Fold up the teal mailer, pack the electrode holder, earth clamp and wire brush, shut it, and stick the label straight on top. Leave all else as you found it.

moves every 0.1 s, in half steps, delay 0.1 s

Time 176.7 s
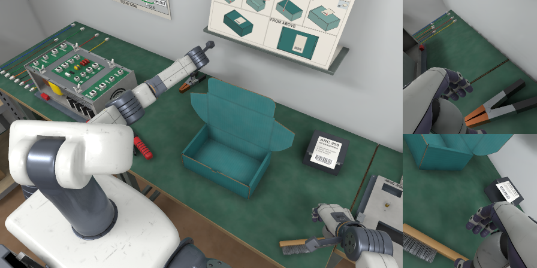C549 R573706336501600504496496600050t515514624i521579625m504580625r488581621l473583609e565636232 L476709509506598520577508436064t515493625i521414625m504413625r488413622l473411609e434667423

hold
hold
R500498500
Re498510496 L500498500e500502502
Re496518496 Le498508504
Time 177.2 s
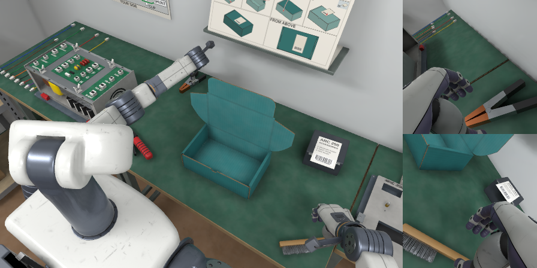C549 R573705336501600504496496600050t515514624i521579625m504580625r488581621l473583609e564635232 L476709509506598520577508436064t515493625i521414625m504413625r488413622l473411609e434667423

Re496522494 Le498514504
Re494526494 Le498518504
Re494528494 Le498520504
Re494532494 Le498520506
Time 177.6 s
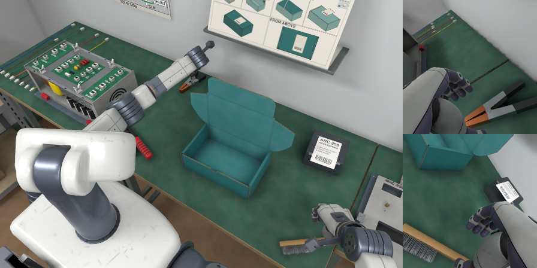C549 R573706336501600504496496600051t515514624i521579625m504580625r488581621l473583609e564640231 L476709509506598520577508436064t515493625i521414625m504413625r488413622l473411609e433670424

Re496534494 Le500520504
Re496532496 Le500520504
R500500500e498528498 L502500500e502516504
Re498524498 Le502512502
